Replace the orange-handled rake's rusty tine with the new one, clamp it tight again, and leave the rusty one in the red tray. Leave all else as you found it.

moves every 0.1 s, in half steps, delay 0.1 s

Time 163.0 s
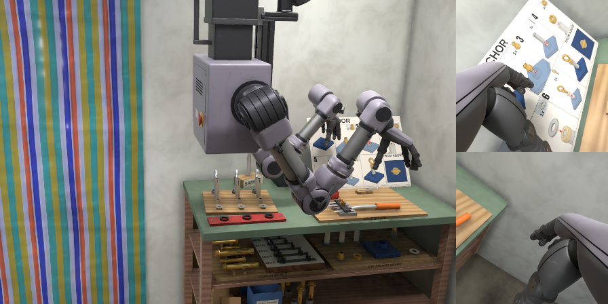C516 R632614615500600500598500522096t515488623i526605624m505606625r484606622l460602603e566631589 L606623724505600501450504413096t515512623i526395624m505394625r484394622l460398603e543636679

hold
Rm500498500
Rm500481499r501490501l500498501
Rm500456485r504458494l505476507
Rm500445462r505437467l511447495
Ri500499500m500460457r503450447l512440467
Rm500483470r501479458l507463454
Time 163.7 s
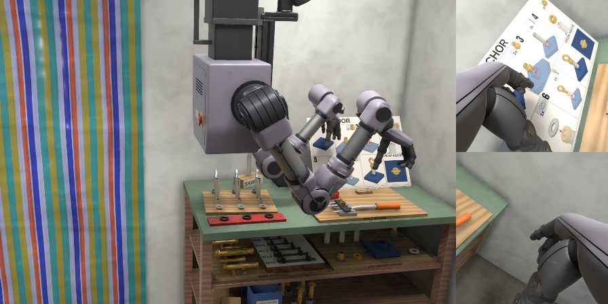C516 R632614615500600500598500522075t515488623i526605624m505552598r489549602l469559605e566631589 L606623724505600501450504413096t515512623i526395624m505394625r484394622l460398603e543636679

Rr500498478l501491467
Ri500501500m500499494r500500492l499502485
Rm500500495r500500496l500501494
R500496500r500500498 L500496500
R500488500e500488500 L500488500e500488500
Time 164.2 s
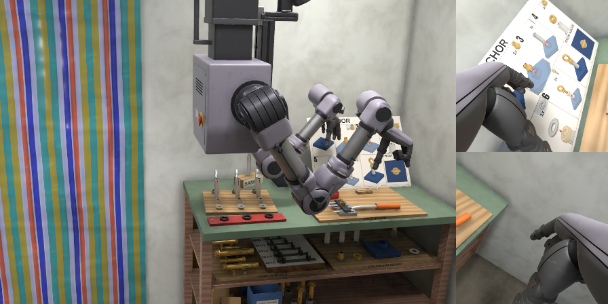C516 R632614615500600500598500522072t515488623i526605624m505543575r489540567l473538561e565631589 L606623724505600501450503413096t515512623i526395624m505394625r484394622l460398603e543636679

R500476500l500500499e499474498 L500476500e499474498
R500462500e499462498 L500462500e499462498
R500454500e503456500 L500454500e503456500
R500446500e508450504 L500446500e508452504
R500450500e507454502 L501450502e507454502
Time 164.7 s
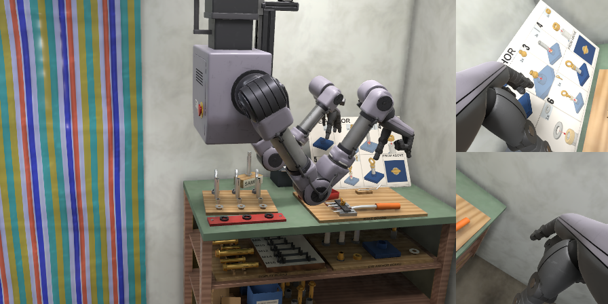C516 R632604615500600500598500522071t515488623i526605625m505543574r489540566l473538559e566623589 L606614724505600501450503413096t515512623i526395624m505394625r484394622l460398603e543628679

R500458500e500458500 L500458500e500458500
R500460500e500458500 L500460500e500458500
R500460500e500458500 L500460500e499460498
R501458502e500458500 L500458500e500458500
R500458500e500458500 L500458500e499458498
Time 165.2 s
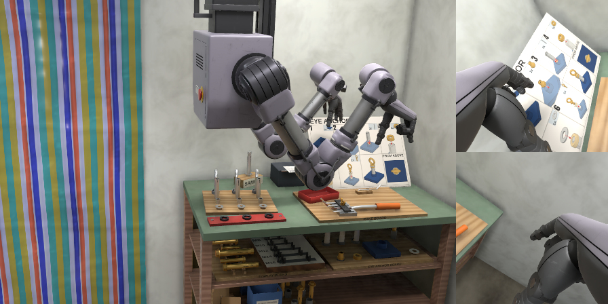C516 R632593615500600500598500522071t515488623i526605625m505543574r489540566l473538559e567612590 L606602724505600501450504413096t515512623i526395624m505394625r484394622l460398603e544617679

R500458500e500458500 L500460500e500458500
R500460500e500460500 L500460500e500460500
R500462500e500460500 L500462500e500460500
R500460500e500460500 L500460500e500460500
R500460500e499460498 L500460500e500460500
